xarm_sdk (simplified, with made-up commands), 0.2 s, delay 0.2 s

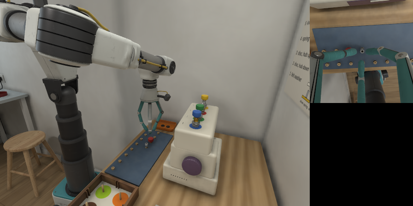R 454 -34 112, 0 0 -100, -72 -69 0, 24, tips 0 -19 199, 15 9 200, -16 9 199. Base. Camera 615 -671 500, -20 91 -36, 98 22 1
arm.set_servo_cartesian([453.7, -34.3, 112.2, -179.9, -0.2, -46.1])
arm.set_gripper_position(116)
arm.move_thumb(0.0, -18.8, 199.2)
arm.move_index(15.4, 8.8, 199.5)
arm.move_middle(-16.1, 9.1, 199.5)
base.move(0.0, 0.0, 0.0)

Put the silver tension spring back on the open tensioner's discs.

arm.set_servo_cartesian([434.5, -32.8, 59.2, -179.9, -0.2, -46.1])
arm.set_gripper_position(117)
arm.move_index(15.7, 9.1, 199.6)
arm.move_middle(-15.4, 9.6, 199.5)
